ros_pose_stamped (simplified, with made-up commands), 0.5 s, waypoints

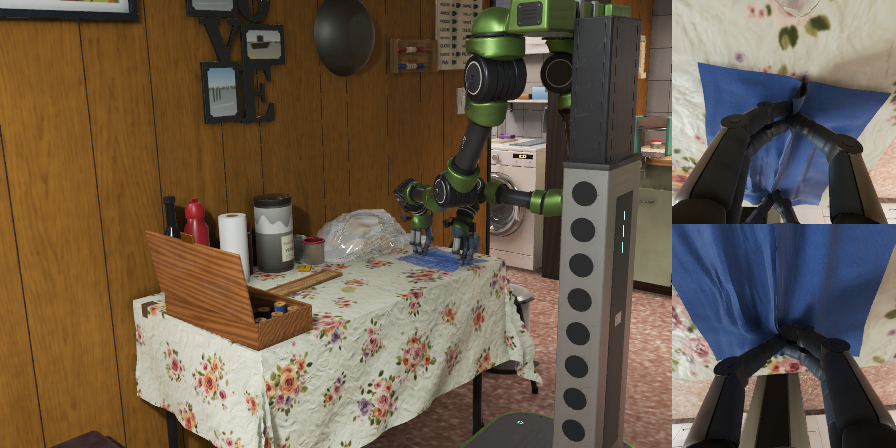R 363 -123 19, 0 -1 -100, -10 -99 0, 0, tips 0 -6 145, 12 5 147, -12 5 145. L 537 -143 18, 0 0 -100, -10 -99 0, 0, tips 0 12 143, 12 -1 145, -12 -1 145. Base. Camera -733 1790 647, 64 -74 -22, -76 -65 -3
right_pose: {position: {x: 0.3633, y: -0.1231, z: 0.0193}, orientation: {x: 0.999, y: -0.051, z: 0.001, w: 0.003}}
right_gripper: {position: 0.0000}
right_thumb: {thumb_x: 0.0000, thumb_y: -0.0064, thumb_z: 0.1447}
right_index: {index_x: 0.0115, index_y: 0.0048, index_z: 0.1466}
right_middle: {middle_x: -0.0115, middle_y: 0.0051, middle_z: 0.1454}
left_pose: {position: {x: 0.5369, y: -0.1428, z: 0.0176}, orientation: {x: 0.999, y: -0.050, z: 0.000, w: 0.002}}
left_gripper: {position: 0.0000}
left_thumb: {thumb_x: 0.0000, thumb_y: 0.0122, thumb_z: 0.1435}
left_index: {index_x: 0.0115, index_y: -0.0008, index_z: 0.1451}
left_middle: {middle_x: -0.0115, middle_y: -0.0006, middle_z: 0.1445}
base: {forward: 0.0000, left: 0.0000, turn_left: 0.000}

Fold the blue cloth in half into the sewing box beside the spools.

right_pose: {position: {x: 0.3619, y: -0.1235, z: 0.0587}, orientation: {x: 0.999, y: -0.050, z: 0.000, w: 0.003}}
right_thumb: {thumb_x: 0.0000, thumb_y: 0.0144, thumb_z: 0.1328}
right_index: {index_x: 0.0115, index_y: -0.0135, index_z: 0.1370}
right_middle: {middle_x: -0.0115, middle_y: -0.0098, middle_z: 0.1377}
left_pose: {position: {x: 0.5371, y: -0.1423, z: 0.0574}, orientation: {x: 0.999, y: -0.050, z: -0.001, w: 0.001}}
left_thumb: {thumb_x: 0.0000, thumb_y: -0.0053, thumb_z: 0.1349}
left_index: {index_x: 0.0115, index_y: 0.0124, index_z: 0.1382}
left_middle: {middle_x: -0.0115, middle_y: 0.0117, middle_z: 0.1382}
base: {forward: 0.0000, left: 0.0004, turn_left: 0.000}
